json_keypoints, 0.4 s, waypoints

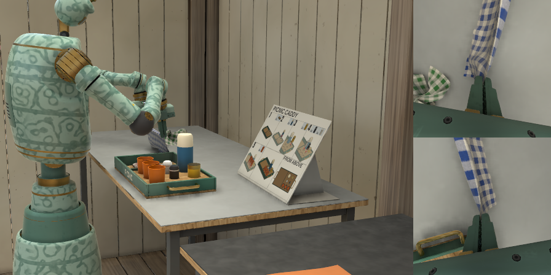R 454 -28 112, 16 11 -98, 99 0 16, 2. L 451 217 111, 15 -14 -98, -99 -4 -15, 2. Base. Camera -256 -2318 556, 36 91 -19, 93 -37 0
{"right": {"points": [435.0, -40.5, 229.4, 443.3, -27.7, 109.9, 465.1, -27.7, 113.4]}, "left": {"points": [432.2, 233.7, 228.0, 439.7, 217.0, 108.9, 461.6, 217.8, 112.2]}, "base": [0.0, 0.0, 0.000]}

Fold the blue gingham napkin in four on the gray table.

{"right": {"points": [410.3, -41.4, 224.6, 423.0, -28.1, 105.6, 443.4, -28.1, 109.5]}, "left": {"points": [408.0, 233.2, 223.7, 419.6, 217.0, 104.9, 440.9, 217.9, 108.8]}, "base": [0.0, 0.1, 0.000]}
